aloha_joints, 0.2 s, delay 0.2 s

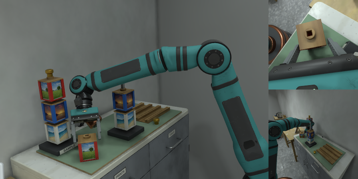R joints -2 16 91 32 89 61, 751 140 74, -25 52 -82, 90 43 0, 86. Camera 311 1012 520, 25 -93 -26, -97 -24 -6
[-0.033, 0.274, 1.589, 0.554, 1.552, 1.064, 0.79]

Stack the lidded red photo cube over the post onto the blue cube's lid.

[-0.032, 0.273, 1.590, 0.555, 1.551, 1.070, 0.55]
